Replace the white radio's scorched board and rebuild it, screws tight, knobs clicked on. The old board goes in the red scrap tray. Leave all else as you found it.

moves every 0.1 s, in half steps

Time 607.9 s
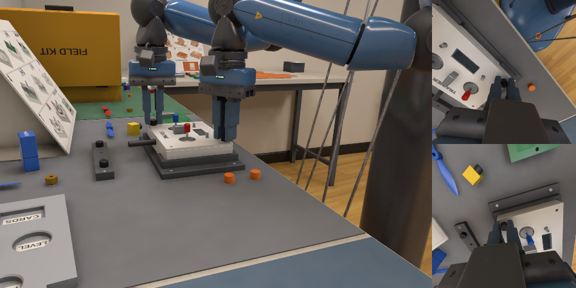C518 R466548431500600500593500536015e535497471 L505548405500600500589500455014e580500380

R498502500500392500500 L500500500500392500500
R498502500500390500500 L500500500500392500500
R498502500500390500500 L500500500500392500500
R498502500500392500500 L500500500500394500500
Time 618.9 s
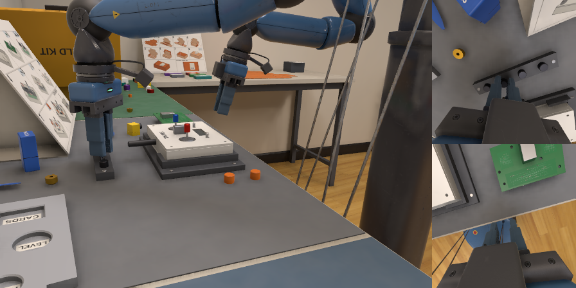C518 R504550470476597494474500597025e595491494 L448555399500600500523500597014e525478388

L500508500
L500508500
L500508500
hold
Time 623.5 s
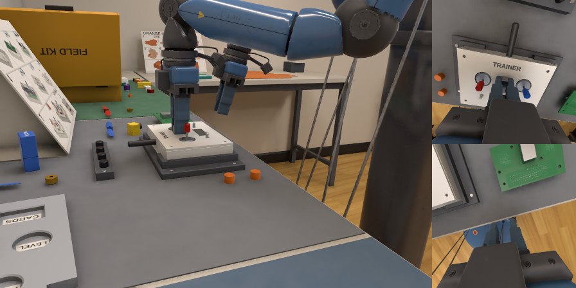C518 R504550470476597494474500597025e595491494 L482549417500600500463500593011e557496389

L500484500
L500470500
L500462500
L500460500
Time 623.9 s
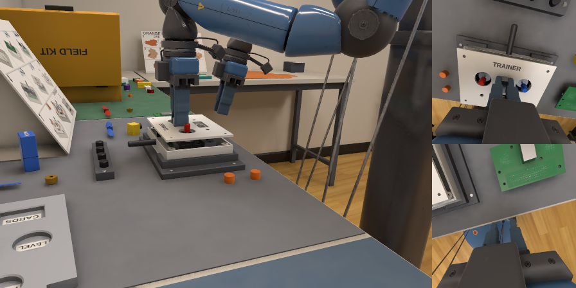C518 R504550470476597494474500597025e595491494 L482545417500600500463500593011e557496389

L503456495
L506456485
L516470463
L523488440
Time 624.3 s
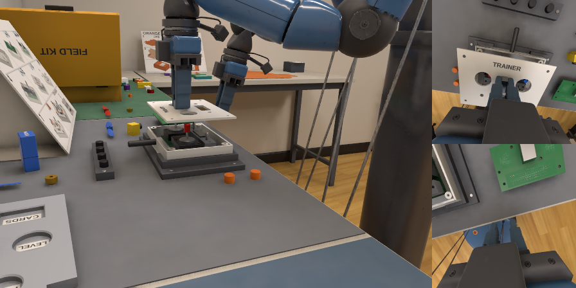C518 R504550470476597494474500597025e595491494 L484535413500600500463500593011e558496388

L531502419
L536508406
L539512403500502500500
L538514404
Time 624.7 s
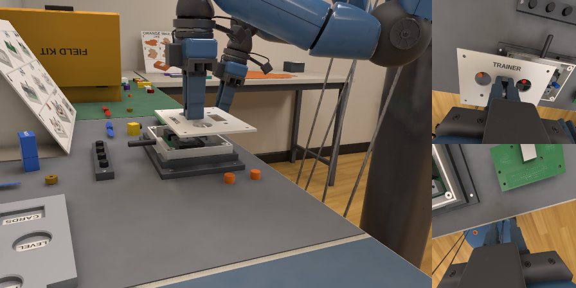C518 R504550470476597494474500597025e595491494 L492536393500600501464499593011e568499382

L538512404
L537512404
L537514404
L537514402
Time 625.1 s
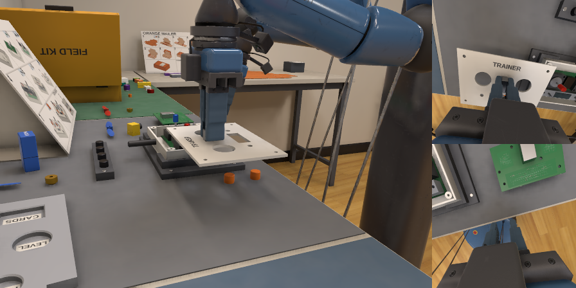C518 R504550470476597494474500597025e595491494 L500539372500600501464499593011e577500379

L537522404
L535534412
L526554430
L517568451
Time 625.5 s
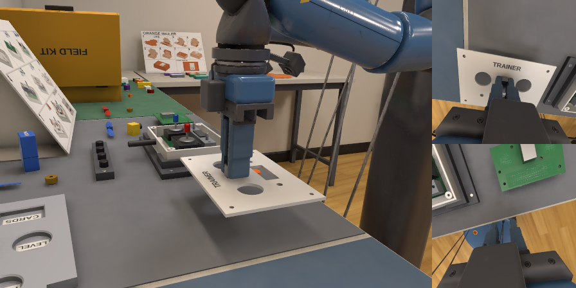C518 R504550470476597494474500597025e595491494 L507547353500600501464499593011e582500379

L509560473
L504544491
L500522498
L500506500
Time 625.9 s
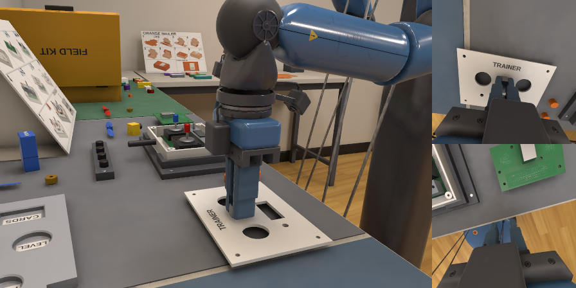C518 R504550470476597494474500597025e595491494 L509557349500600500464500593011e583501379

hold
hold
L500506502500502500500
L500514502500502500515
L500510500
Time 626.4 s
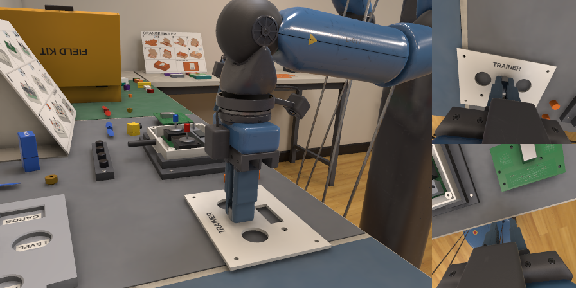C518 R504550470476597494474500597025e595491494 L509559349500600500465500594011e583501379

L500502500
hold
hold
hold
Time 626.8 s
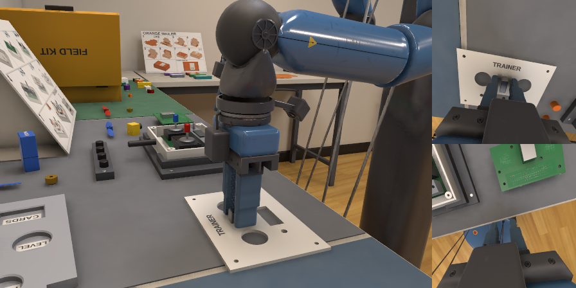C518 R504550470476597494474500597025e595491494 L508559349500600500465500594026e583501379

hold
hold
L500484500
L500466502500500500540
L498454510500500500540
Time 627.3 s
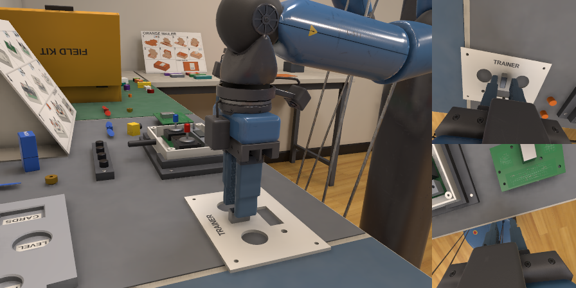C518 R504550470476597494474500597025e595491494 L508554350500600500465500594026e583501379

L494448523500500500540
L489456551500500500540
L483470576500500500540
L480478590500498500535
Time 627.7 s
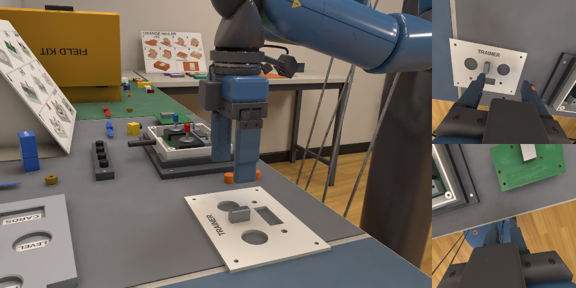C518 R504550470476597494474500597025e595491494 L505546363500600499465500594080e583501379

L479480594
L478480596
L480480596
L478480596
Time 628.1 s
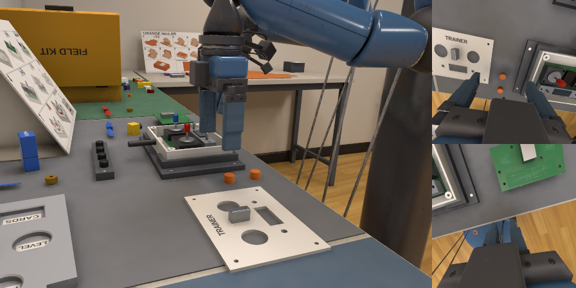C518 R504550470476597494474500597025e595491494 L501542381500600499464501593094e580500379

L478480596
L478480597
L478482597
L478482596502498499500
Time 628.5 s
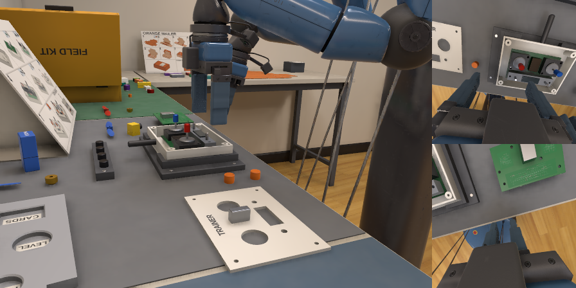C518 R504550470476597494474500597025e595491494 L497538403500600499464501593094e571500383

L479486592
L483508576
L488530555
L493536529
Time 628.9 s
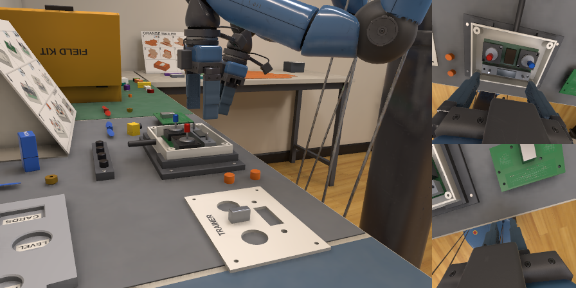C518 R504550470476597494474500597025e595491494 L493540420500600500463500593094e564498388

L497532512
L500520502
hold
L500500500
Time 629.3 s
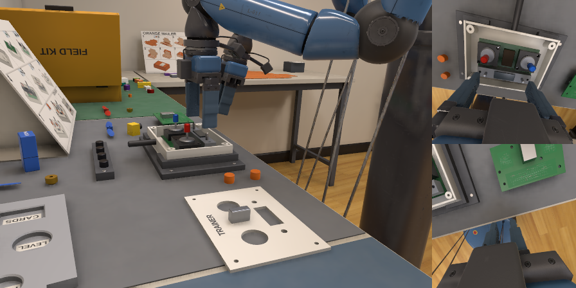C518 R504550470476597494474500597025e595491494 L493544421500600500463500593094e564498388

hold
L500502500
L498512500
L498524500
L500528500
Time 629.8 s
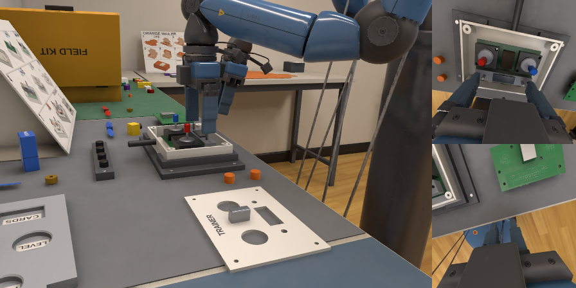C518 R504550470476597494474500597025e595491494 L492548421500600500463500593094e564498388

L500524500
L500514500
hold
hold
L502498500500500500460
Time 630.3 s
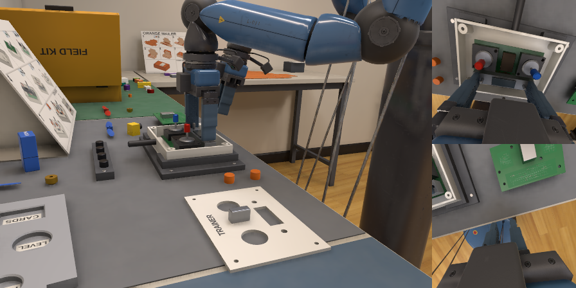C518 R504550470476597494474500597025e595491494 L492550421500600500463500593094e565498388

L502498500500500500460
L500500500500500500460
hold
hold
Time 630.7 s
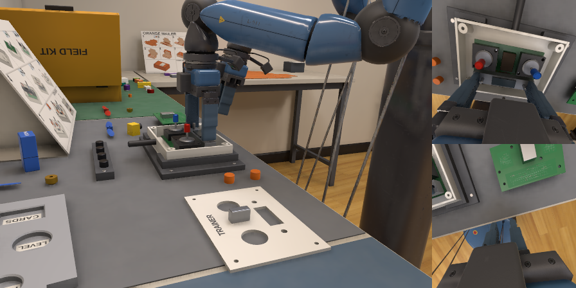C518 R504550470476597494474500597025e595491494 L492550421500600500463500593089e565498388

hold
L500498500500500500490
L500498500500500500490
L500500500500500500490
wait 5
R493496488504486499529 L500486500
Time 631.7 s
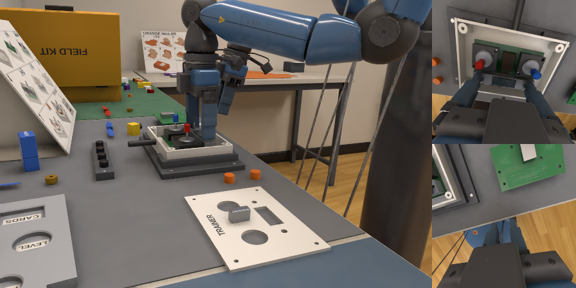C518 R504550470476597494474500597025e595491494 L492550421500600500463500593089e565498388

R484492473507470498500 L500470500
R474486456512452495500 L499458498
R465482442516436494500 L496450493
R460480430518424494500 L486446480
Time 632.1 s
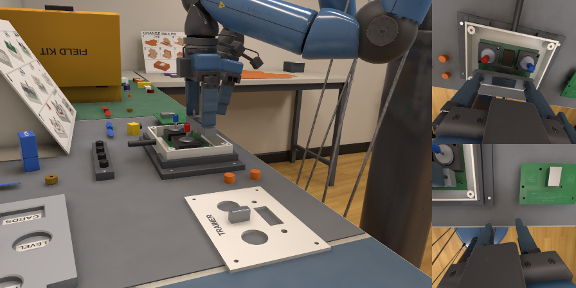C518 R499547462480598495448494585046e583496495 L492543421500600500463500593089e564498388

R457478425517418492500 L476452463
R455476423515414489500 L463476443
R454476422513412489500 L454502429
R455476423511414490500 L449518423
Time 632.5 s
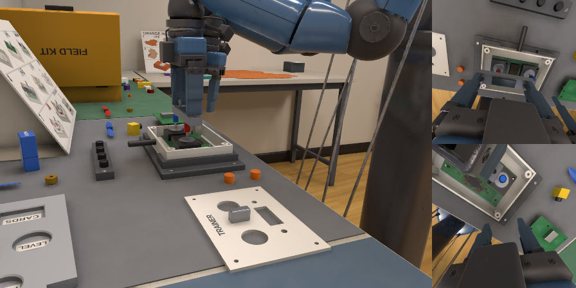C518 R488542444491600498404492528054e560500486 L484536409501600501463500593089e559497387

R457476423509416490500 L450528421500502502500
R463482435505426489500 L449532423
R470488449502440492500 L453534426
R481500468501462496500 L461546441
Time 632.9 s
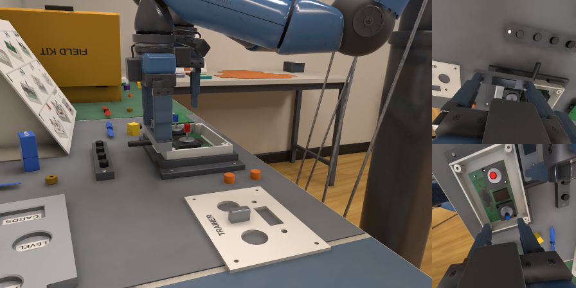C518 R480538429499600500404499472054e544499474 L473543391500600501464499593089e552495383

R491512485500482498500 L473558458
R499510496 L487550478
R500502498500498500500 L496536493
R502500500 L500518500
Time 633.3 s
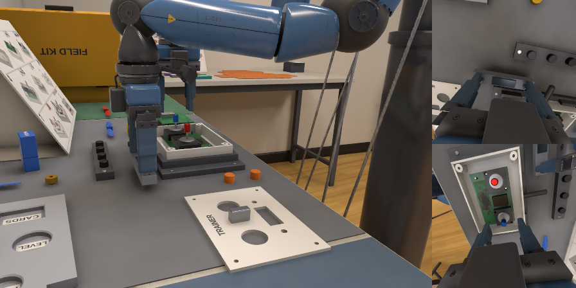C518 R479540427500600500407500464054e542499473 L469553385500600501464500593089e549494381

hold
hold
hold
R500516500 L500508500500502498500
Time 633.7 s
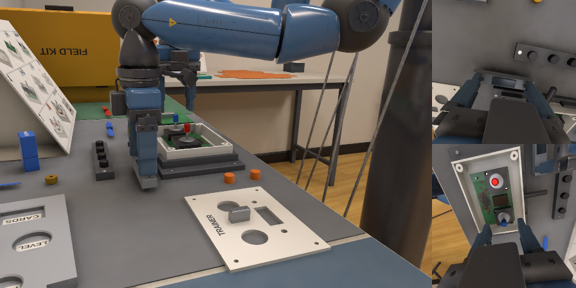C518 R479540427500600500407500463054e542499473 L469555385500600500464500593089e549494381

R501534502500502500500 L500514500
R501544502 L500508500
R500548500
R500542500
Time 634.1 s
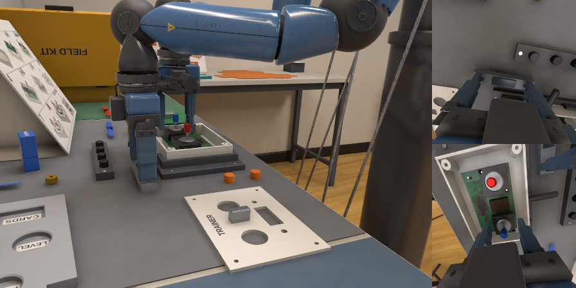C518 R479550427500600500407501464054e543499474 L469557385501600501465500594089e549493381

R502532500 L500500500
R500516500
R500504500
hold
R500498500500500500460 L500500500500500500510
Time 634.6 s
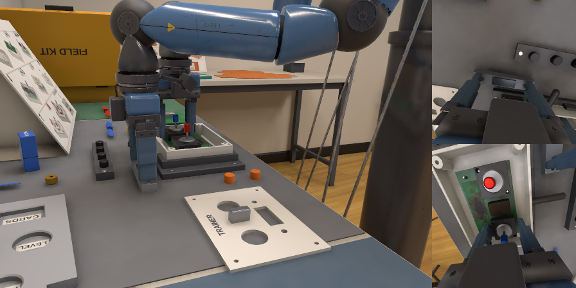C518 R479554427500600500407500464054e543499474 L469557385501600500465500594089e549493381

R500498500500500500460
R500500500500500500460
hold
R500500500500500500460
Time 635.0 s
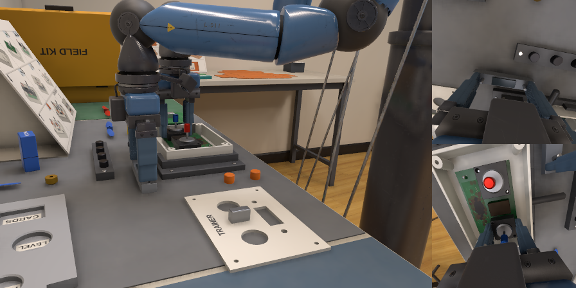C518 R479554427500600500407500464044e543499474 L469557385501600500465500594094e549493381

R500498500500500502490
R500498500500500500490
R502500500500500500490
hold
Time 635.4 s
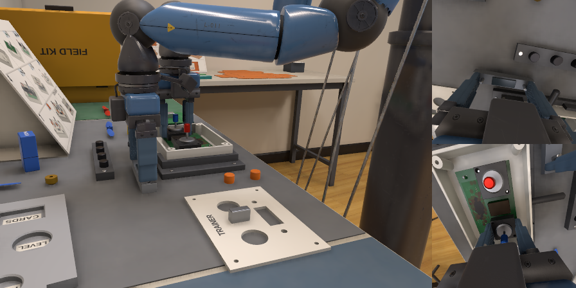C518 R479554427500600500407500464043e543499474 L469557385501600500465500594094e549493381

hold
hold
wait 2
R500484500 L500482500
R500470500 L501462502
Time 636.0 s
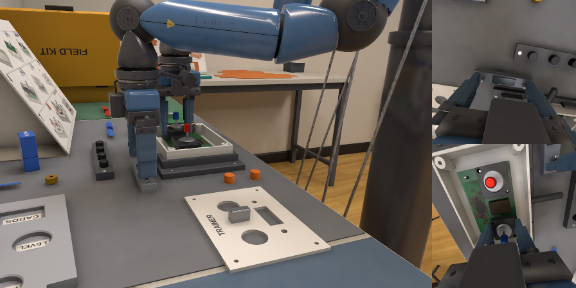C518 R479551427500600500407500464043e544499474 L469554385501600500465500594094e549493381

R497460505 L506448508
R490456514 L511444513500506498460
R473470534 L517452521500534498500
R457488555 L522464528500568500500
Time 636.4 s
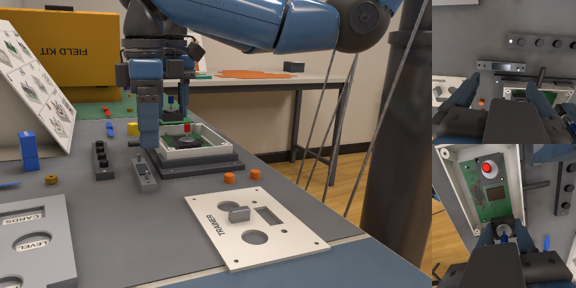C518 R475544433500600500407500464043e542499474 L472543389501600501483500599094e550494382

R447502571 L528476536500590500500
R441508580 L534482544500598500500
R438510581 L539486549500602500500
R438510581 L539486551500604500500
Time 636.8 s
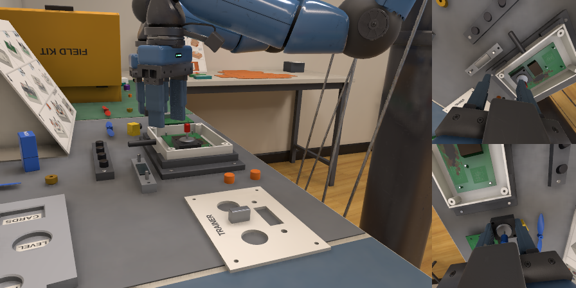C518 R461546450500600500407500464043e537498476 L480539399500600500556500583054e556496384

R440510582 L539488549502600500500
R441514578500502500500 L534492544502592500500
R451532564 L524504529500562500500
R463546548 L513514516500532500500
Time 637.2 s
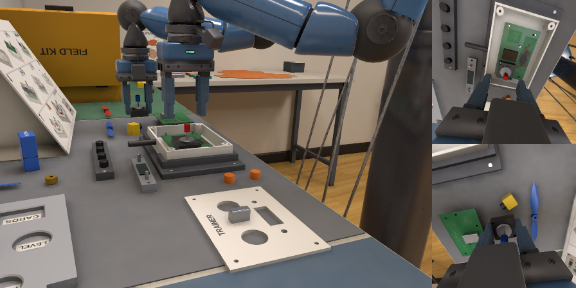C518 R451550465501600499406500465043e529496479 L486538407500600500591500541054e561497386

R479546528 L507512506
R494536509 L502504500
R500520500 L500500498500500500500
hold
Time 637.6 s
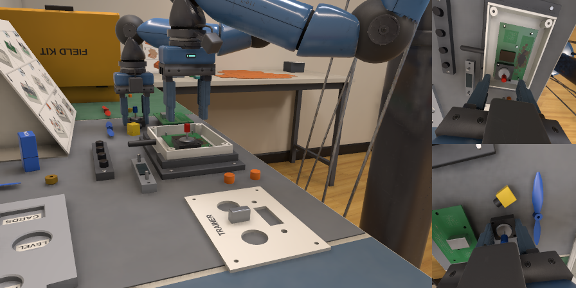C518 R448558468500600500406500465043e527496479 L487540407500600500593500536054e562498386

hold
hold
R500506502 L500516500
R500512502 L500534500
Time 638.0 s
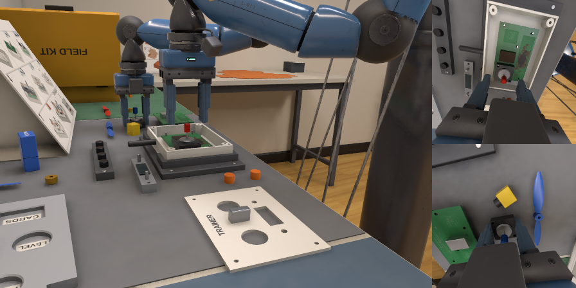C518 R448559468500600500406500465043e527496479 L487541407500600500593500536054e562498386

R500510500 L502544500
L502548500
L500544500
L500532500
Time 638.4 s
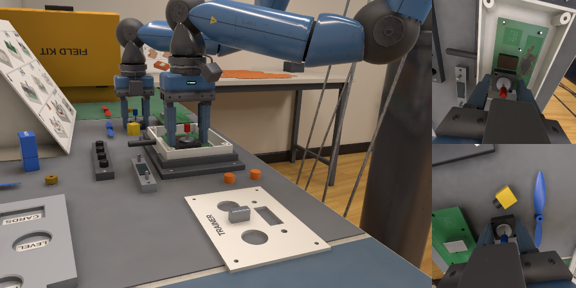C518 R448560468500600500406500465043e527496479 L487552407500600500593500536054e563498385

L500516500
L500504500
hold
R500500500500500500511 L500500500500500500460
L500500500500500500460
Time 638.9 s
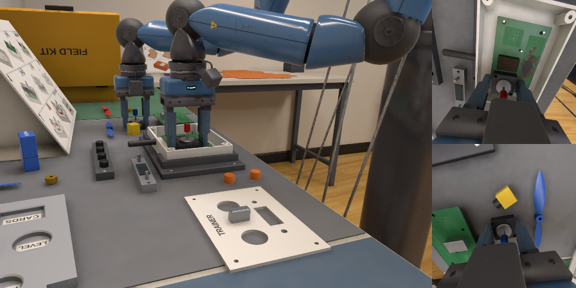C518 R448560468500600500406500465043e527496479 L487554407500600500593500536054e563498385

L500498500500500500460
hold
L500500500500500500460
L500500500500500500490
L500500500500500500490
L500500500500500500490
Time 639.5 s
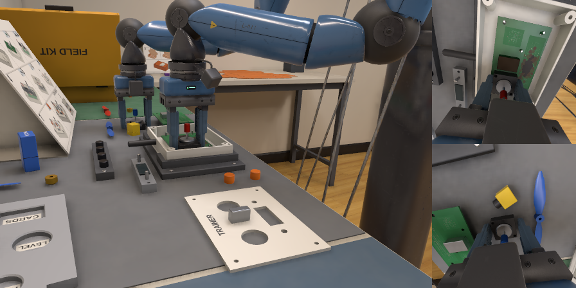C518 R448560468500600500406500465054e527496479 L487553407500600500593500536043e563498385

hold
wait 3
R500482500 L500486500
R500466500 L500470500
R500456500 L501460494
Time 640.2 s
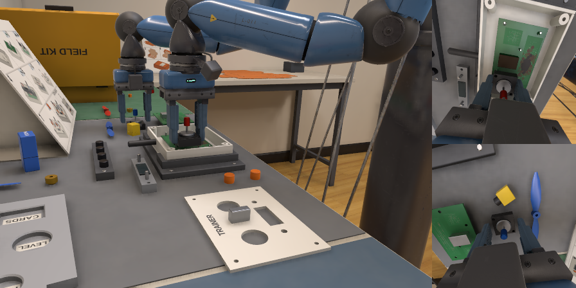C518 R448555468500600500406500465054e527496479 L487549407500600500593500536043e563498385

R502452500 L504462484
R504450501 L505482462
R506452501500504500476 L508504442
R513464505500522500500 L509522422
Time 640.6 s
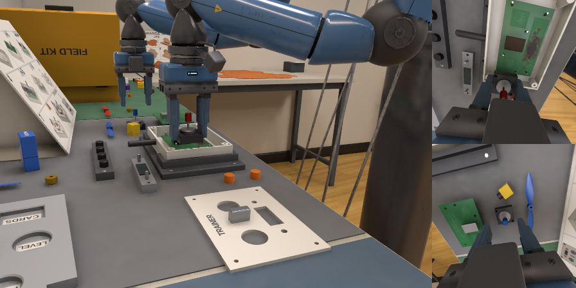C518 R449544469500600500405500468054e527496479 L488547397500600500593500536043e565499383

R520480509500546500500 L510532412
R530496512500572500500 L511536414
R537508516500590500500 L512538420498502500500
R541514518500598498500 L507536446
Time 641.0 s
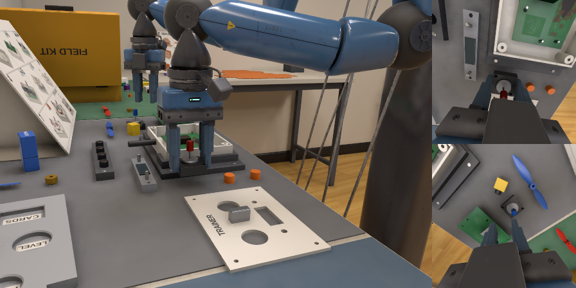C518 R456544472500600500403500526030e534498481 L490555379501600501594499535043e570499379

R541516518500600498500 L504528476
R543516519500600500500 L502516492
R543516519500596500500
R535512517500580500500
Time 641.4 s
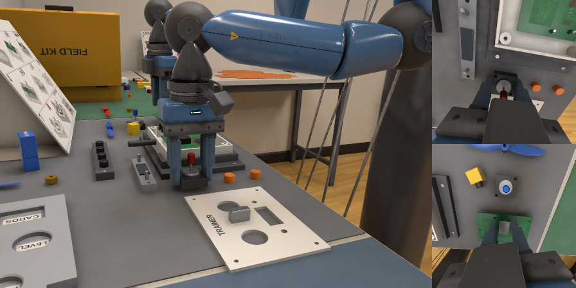C518 R464547475500600500440500580030e543500482 L491558377500600500594500535043e570500379

R526510513500560500500
R513506505500534500500
hold
hold
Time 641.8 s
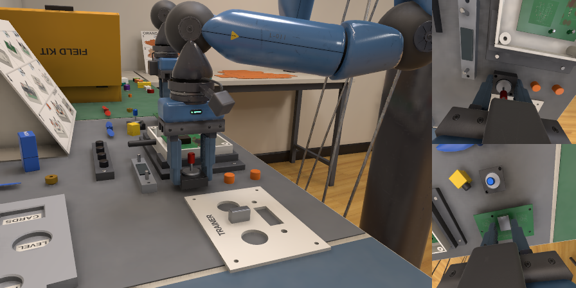C518 R467549477500600500466500594030e547500483 L491558377500600500594500535043e570499379

hold
L500506500
L500514500500500500511
hold
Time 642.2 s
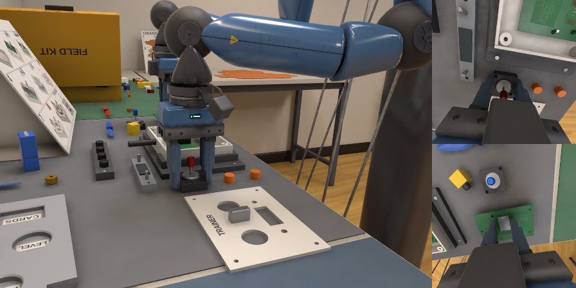C518 R467549477500600500465500594030e547500483 L491560377501600500594499535043e570499379

hold
hold
L500500500
hold
hold
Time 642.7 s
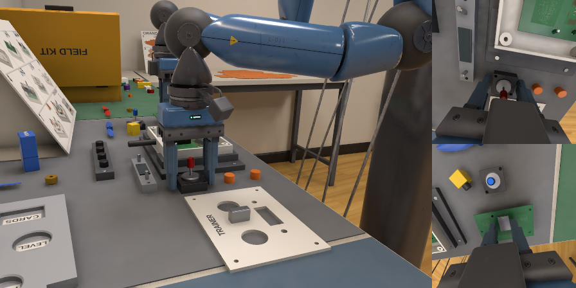C518 R467549477500600500465500594030e547500483 L490560377500600500594500535054e570499379

hold
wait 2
L500482500
L500464500
L500454500
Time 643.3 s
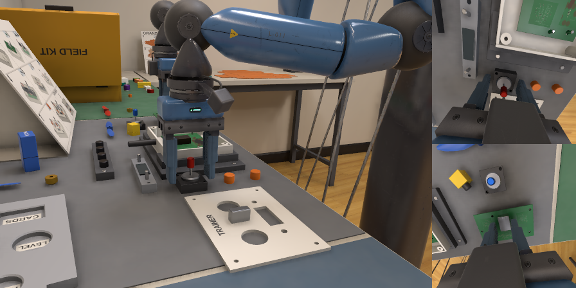C518 R467549477500600500465500594030e547500483 L490556377500600500594500535054e570499379

L500450500
L499446504
L499448512500494500476
L495466528499468504500
